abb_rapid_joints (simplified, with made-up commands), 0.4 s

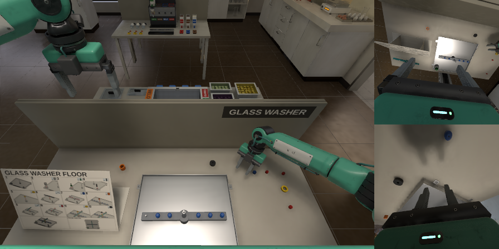R joints 44 43 -70 79 -98 78 -109, 527 -269 104, -28 25 -92, -67 -74 0, 40. L joints 105 53 -84 113 106 -103 62, 505 248 583, 0 0 -100, 0 -100 0, 110. Torso joints 917. Base. Head 0 48. Camera 135 0 866, 67 0 -75, 0 -100 0
T_ROB_R: MoveAbsJ [44.0,43.0,-69.5,79.5,-98.0,78.1,-108.6], v10, fine, tool0;
T_ROB_R: g_MoveTo 40.3;
T_ROB_L: MoveAbsJ [105.4,53.1,-84.3,113.3,105.8,-102.6,62.4], v10, fine, tool0;
T_ROB_L: g_MoveTo 110.0;
Set_torso [917.2];
Set_base [0.0,0.0,0.0];
Set_head [0.1,48.0];

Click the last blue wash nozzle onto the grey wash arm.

T_ROB_R: MoveAbsJ [44.7,43.4,-68.3,65.9,-96.3,76.3,-120.5], v300, fine, tool0;
